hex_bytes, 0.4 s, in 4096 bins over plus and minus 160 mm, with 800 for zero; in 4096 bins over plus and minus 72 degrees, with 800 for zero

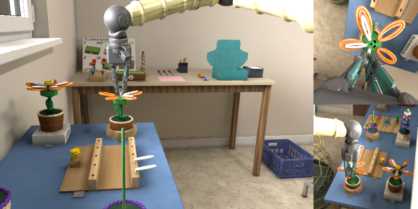R -123 214 979, 1 99 13, -99 3 -14, 11. Camera 377, 1 27 96, 100 -2 0

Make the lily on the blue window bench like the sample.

8018017F9800800800D05
